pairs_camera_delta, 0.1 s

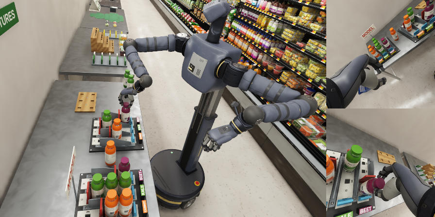R -229 -25 1247, -16 78 60, -93 -32 18, 33, tips 16 21 124, 24 69 126, 7 70 125, -10 43 56, -22 42 51. L 203 167 856, -15 79 59, 98 2 21, 18, tips 15 -30 124, 24 -64 125, 6 -63 125, -10 -41 66, -21 -39 59. Base. Camera 921, 16 -79 -59

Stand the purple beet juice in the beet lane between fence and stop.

R: position x=+0 y=+1 z=+0 rotation rx=+0.0 ry=+0.1 rz=-0.1 grip=+3 thumb thumb_x=+0 thumb_y=-2 thumb_z=+0 index index_x=+0 index_y=+3 index_z=+0 middle middle_x=+0 middle_y=+3 middle_z=+0 ring ring_x=+0 ring_y=+0 ring_z=+0 little little_x=+1 little_y=-1 little_z=+1 | L: position x=+0 y=+0 z=+0 grip=+1 thumb thumb_x=+0 thumb_y=+1 thumb_z=+0 index index_x=+0 index_y=+0 index_z=+0 middle middle_x=+0 middle_y=+0 middle_z=+0 ring ring_x=+0 ring_y=+0 ring_z=+0 little little_x=+0 little_y=+0 little_z=+0
